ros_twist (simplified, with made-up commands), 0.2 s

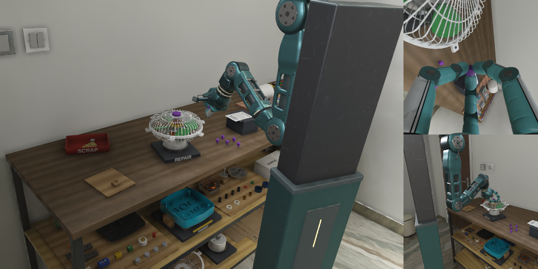R 436 79 1031, 79 -6 -61, 48 -54 69, 8, tips 0 -12 152, 10 6 152, -11 7 152. Base. Camera -718 627 1530, 82 -37 -44, -38 -92 7

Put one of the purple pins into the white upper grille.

twist: {linear: {x: -0.021, y: 0.093, z: 0.009}, angular: {x: -0.74, y: -0.38, z: 1.59}}
gripper: {position: 0.000}
thumb: {thumb_x: 0.000, thumb_y: 0.000, thumb_z: 0.000}
index: {index_x: 0.000, index_y: 0.000, index_z: 0.000}
middle: {middle_x: 0.000, middle_y: 0.000, middle_z: 0.000}
cmd_vel: {linear: {x: 0.000, y: 0.000}, angular: {z: 0.00}}
